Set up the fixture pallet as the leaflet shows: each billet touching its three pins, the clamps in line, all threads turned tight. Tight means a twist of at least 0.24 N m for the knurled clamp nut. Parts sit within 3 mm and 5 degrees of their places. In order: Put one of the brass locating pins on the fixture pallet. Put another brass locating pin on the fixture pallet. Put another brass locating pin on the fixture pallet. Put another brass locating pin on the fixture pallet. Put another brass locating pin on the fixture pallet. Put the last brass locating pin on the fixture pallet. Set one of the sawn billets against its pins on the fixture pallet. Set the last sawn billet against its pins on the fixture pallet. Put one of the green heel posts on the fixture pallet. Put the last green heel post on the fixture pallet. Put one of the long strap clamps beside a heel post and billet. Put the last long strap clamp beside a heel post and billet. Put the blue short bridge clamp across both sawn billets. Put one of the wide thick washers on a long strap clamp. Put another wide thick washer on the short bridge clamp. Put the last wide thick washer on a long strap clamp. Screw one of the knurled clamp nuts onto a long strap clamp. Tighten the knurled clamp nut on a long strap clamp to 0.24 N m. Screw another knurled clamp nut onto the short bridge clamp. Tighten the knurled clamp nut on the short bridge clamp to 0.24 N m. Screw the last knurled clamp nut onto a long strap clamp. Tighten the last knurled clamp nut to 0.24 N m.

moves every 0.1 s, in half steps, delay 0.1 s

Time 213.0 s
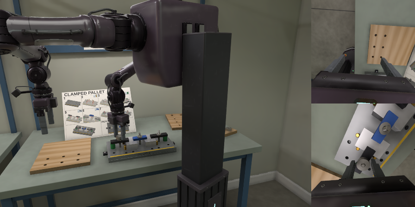C516 R455615490500600500589500454044e504510532 L393581442500600500475500597102e410493374

R504498499500392500500e488482492
R502498502500392500500e498496498
R504498501500392500500e497504497
R504498499500390500500e497500497
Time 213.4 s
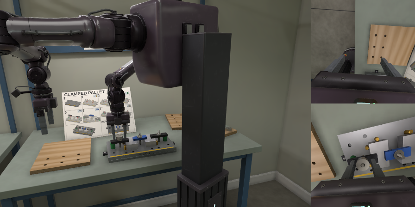C516 R455615490500600500594500535044e503507532 L393581442500600500475500597102e410493374

R502500500500390500500e497500497
R502498500500392500500e500504498
R502498500500392500500e502506500
R504500501500392500500e500500498
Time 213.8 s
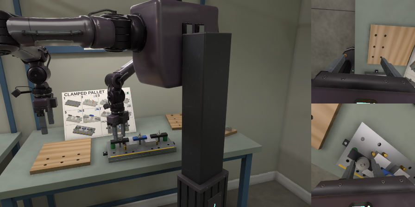C516 R455615490500600500537500593044e503507531 L393581442500600500475500597102e411493374

R504500501500392500500e497498497
R502498500500390500500e497500497
R502498500500390500500e495498495
R504498499500392500500e498494498
